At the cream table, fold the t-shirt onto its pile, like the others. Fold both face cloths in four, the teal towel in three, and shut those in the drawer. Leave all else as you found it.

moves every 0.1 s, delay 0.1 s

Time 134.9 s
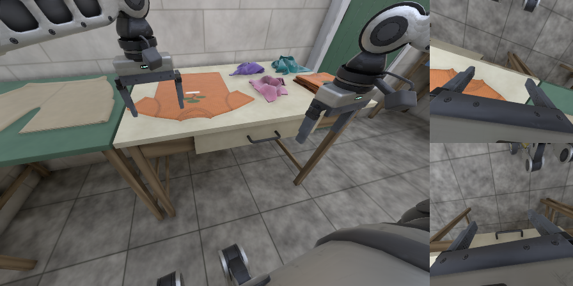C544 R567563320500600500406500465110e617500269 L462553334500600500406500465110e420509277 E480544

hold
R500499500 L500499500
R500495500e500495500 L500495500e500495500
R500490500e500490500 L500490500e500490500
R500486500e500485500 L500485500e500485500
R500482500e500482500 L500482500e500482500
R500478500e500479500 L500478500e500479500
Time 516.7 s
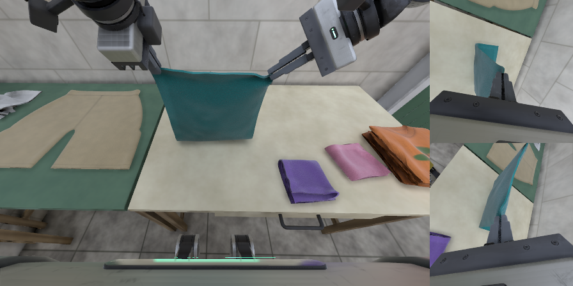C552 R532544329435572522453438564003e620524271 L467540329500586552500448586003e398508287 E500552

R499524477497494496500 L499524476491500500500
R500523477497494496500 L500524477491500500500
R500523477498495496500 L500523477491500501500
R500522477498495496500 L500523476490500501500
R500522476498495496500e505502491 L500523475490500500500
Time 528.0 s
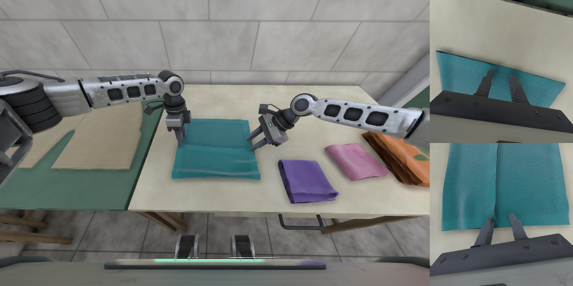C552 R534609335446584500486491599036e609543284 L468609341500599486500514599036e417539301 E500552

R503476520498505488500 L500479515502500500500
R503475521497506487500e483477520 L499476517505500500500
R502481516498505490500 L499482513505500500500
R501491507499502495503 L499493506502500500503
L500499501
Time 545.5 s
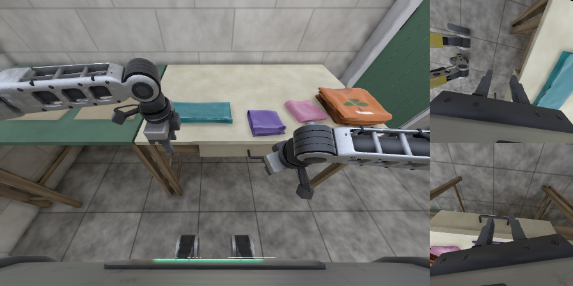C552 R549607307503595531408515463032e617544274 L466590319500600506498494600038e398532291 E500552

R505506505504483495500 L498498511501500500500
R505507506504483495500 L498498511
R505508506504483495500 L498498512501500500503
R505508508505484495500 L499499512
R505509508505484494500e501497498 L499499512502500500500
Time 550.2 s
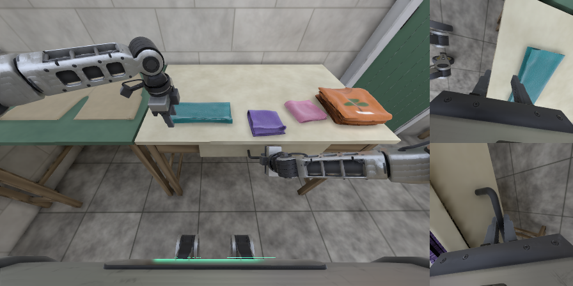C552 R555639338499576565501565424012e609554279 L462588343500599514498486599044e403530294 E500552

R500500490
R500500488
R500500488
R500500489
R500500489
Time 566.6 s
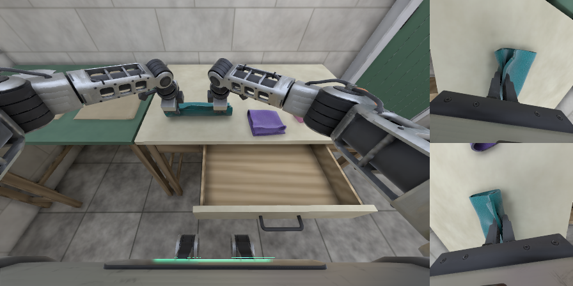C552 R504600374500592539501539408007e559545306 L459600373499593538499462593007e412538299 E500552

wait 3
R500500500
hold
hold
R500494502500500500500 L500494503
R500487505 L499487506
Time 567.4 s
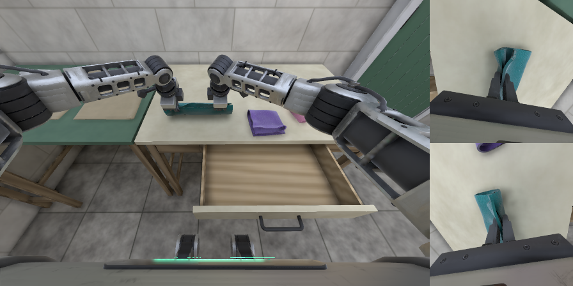C552 R504598375500592540501540408007e559545306 L459598373499592539499461592007e412537299 E500552

R500479506499500500500 L499479507
R500475505 L500474506500500500500e502485502
R500472503498500500500 L500472504499500500500
R500471500498499501500 L500472500499500500500
R501473496498499500500 L501472496498499500500
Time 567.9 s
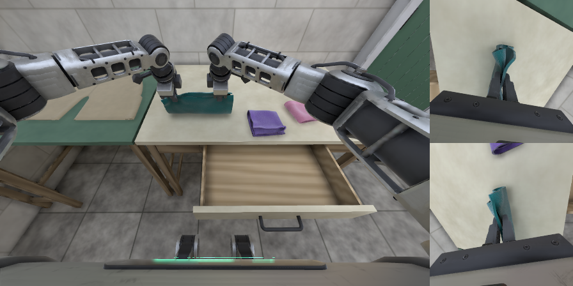C552 R504585376499593537502537407007e557538307 L459586376499593538499462593007e413531300 E500552

R502474493498500500500 L502473493498500500500
R502478492 L502478492498500500500
R501484493499500500500 L501485493
R501492496 L501492496
hold
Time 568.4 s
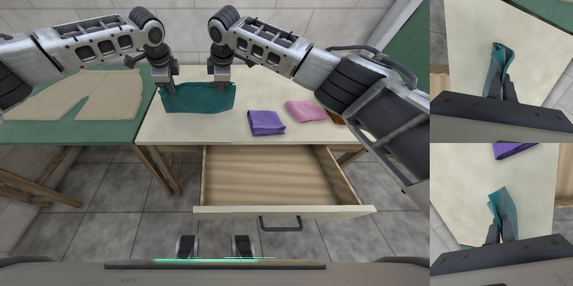C552 R505575373499594535502535406007e560534308 L460575372499594535499465594007e412526300 E500552

hold
R500500500
hold
hold
hold
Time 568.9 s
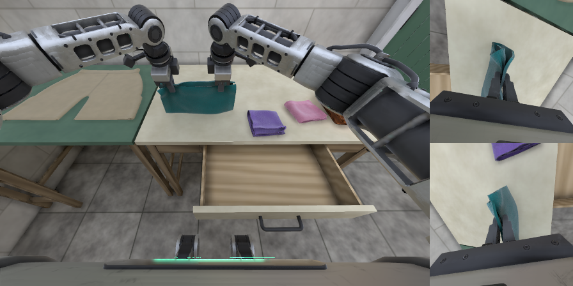C552 R505575373499594534502534406007e560534308 L460575372499594535498465594007e412526300 E500552

hold
hold
hold
hold
hold
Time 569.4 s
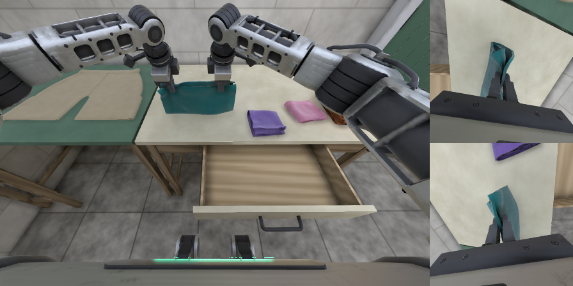C552 R505575373499594534502534406007e560534308 L460575372499594535498465594007e412526300 E500552

hold
hold
hold
hold
hold
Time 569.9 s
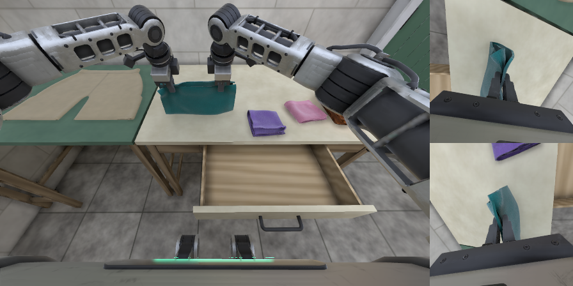C552 R505575373499594534502534406007e560534308 L460575372499594535498465594007e412526300 E500552

hold
hold
hold
hold
hold
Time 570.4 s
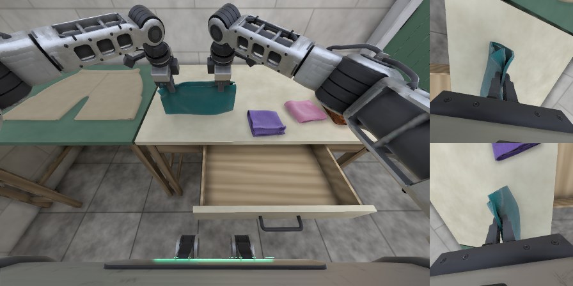C552 R505575373499594534502534406007e560534308 L460575372499594535498465594007e412526300 E500552

hold
hold
hold
hold
hold
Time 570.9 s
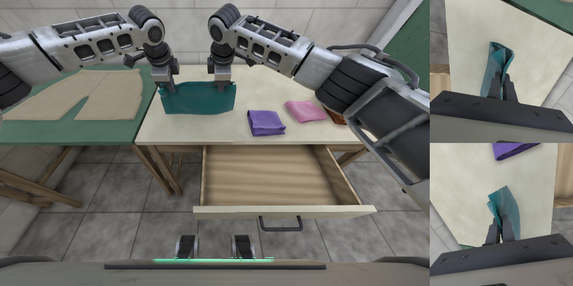C552 R505575373499594534502534406007e560534308 L460575372499594535498465594007e412526300 E500552

hold
hold
R503498492e509497500 L503498492
R507497483 L506497483
R512495473 L511495473e492494496
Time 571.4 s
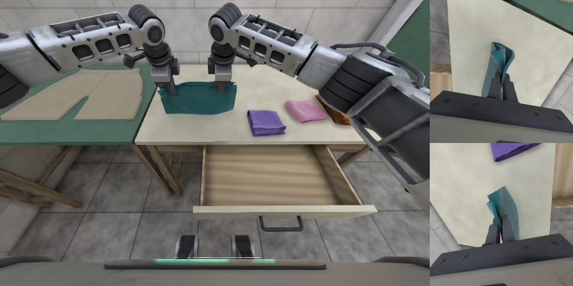C552 R506574370499594535502535406007e564533307 L461574369499594535498465594007e411526299 E500552

R516495467 L516495468499500499500
R519496466499500500500 L519496466
R520497468 L521497467
R523498470 L522498470
R525500471 L525500472
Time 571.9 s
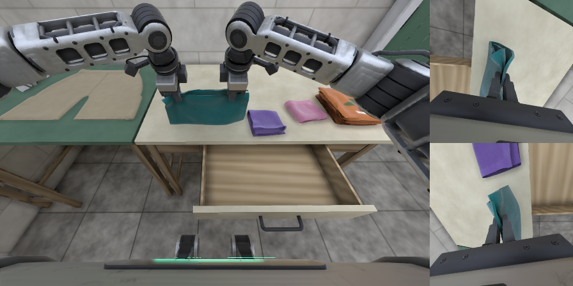C552 R517572353499594534502534406007e581535303 L472572352500594535498465594007e409524298 E500552

R529502473 L529502473
R532504474 L532504473
R534505475 L534505475e522499510
R534506476 L534506477e525498510
R533508480 L533507480e525499509
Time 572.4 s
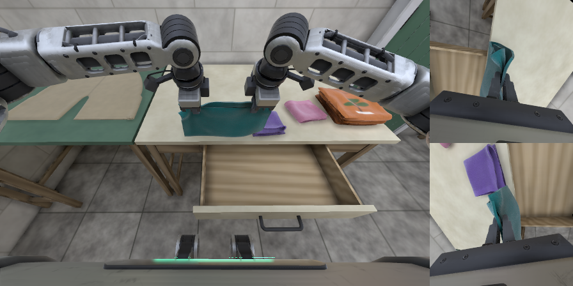C552 R534574339499594534502534406007e600538293 L489574338500594535498465594007e419524302 E500552

R531509483e530501475 L531510482
R529513487e527498475 L529513486
R527518489e522502476 L527518489
R525527491 L525527492
R523533494 L523533494
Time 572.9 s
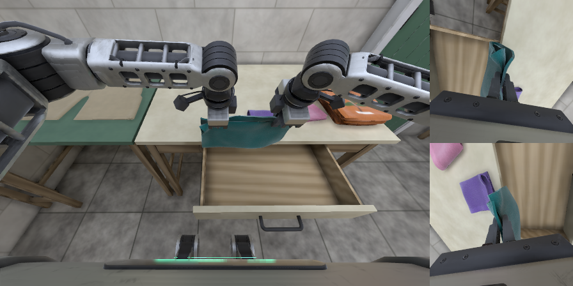C552 R549583332499594534502534406007e613539280 L504583331499594534498466594007e433527306 E500552

R516536496 L515537496
R508537498501500500500 L508537497
R502538499502500500500 L502538499502500500500
R501538499502500500500 L500537500
R500531500502500500500 L500531500502500500500
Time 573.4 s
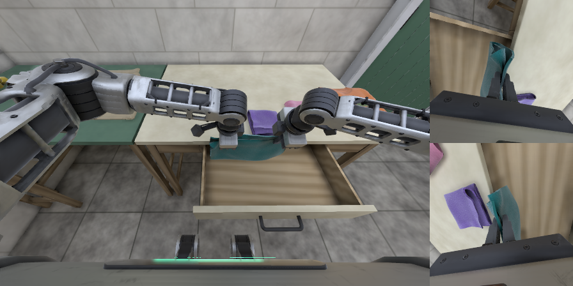C552 R554604330499593536502536407007e616547274 L509604330499593536498464593007e438539306 E500552

R500522500 L500522500
R500511500501500500500 L500512499
hold
R500500500
hold
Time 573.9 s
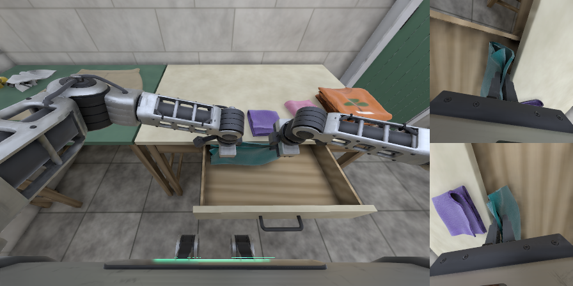C552 R554610330499593537502537407007e616549273 L509610330499593537498463593007e439542306 E500552

R500500500
L500500500501500500500
hold
L500500500
hold
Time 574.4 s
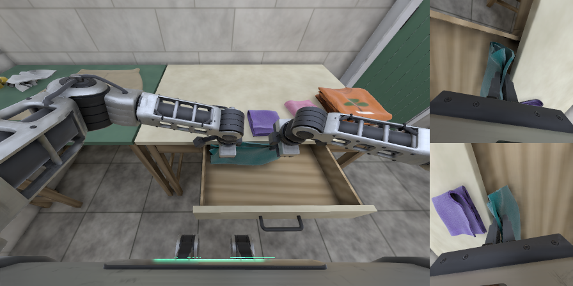C552 R554610330499593537502537407007e616549273 L509610330499593537498463593007e439542306 E500552

hold
hold
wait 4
R500504501501500500500 L499504502
R500509502 L499509503
R500514501 L500513501501500500500
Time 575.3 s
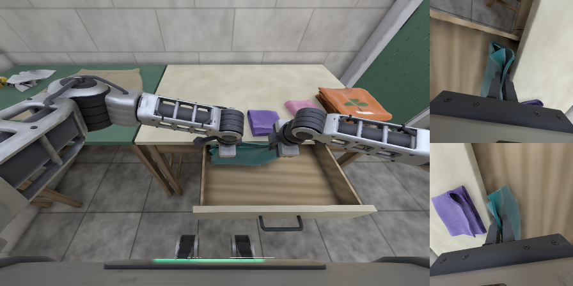C552 R554612331499593537502537407007e615550273 L509612330499593537498463593007e439543306 E500552

R501515499 L500515498
R501514492501501500500 L500514492
R500511486 L500512487
R500509482 L500509483
R500507482 L500507482e501503499
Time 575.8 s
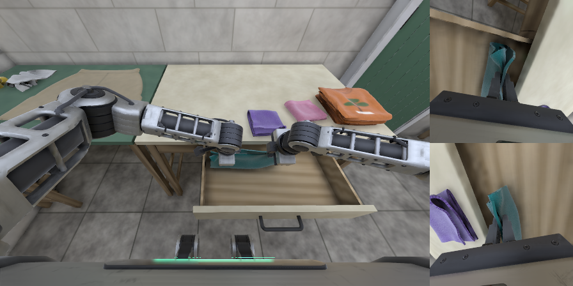C552 R554618326500592538501538408007e616553271 L509618325499592538498462592007e440548304 E500552

R500507482499500500500 L500506481e501503499
R500507482 L500507482499500500500e501504499
R501508482498500500500 L500508482498500500500
R501509483498500500500 L500509483497500500500
R500510484497500500500 L500510483497500500500
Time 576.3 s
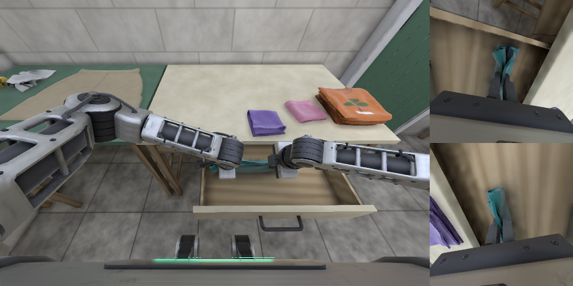C552 R554623316499593536501536407007e618554267 L509623316500593536498464593007e441550304 E500552

R500511484496500500500 L500511484496500500500
R500512486495500500500 L500512486495500500500
R500512486495500500500 L500513487495500500500
R500511489495500500500e499500502 L500511489496500500500
R500508492496500500500 L500508492497500500500
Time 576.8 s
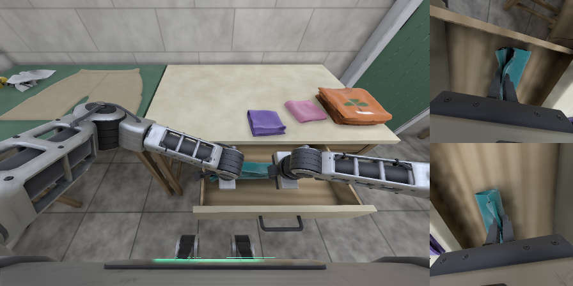C552 R554629309500596528501528404007e618555266 L509629308500596528498472596007e441555302 E500552

R500504497 L500504496498500500500
hold
L500500500499500500500
hold
hold
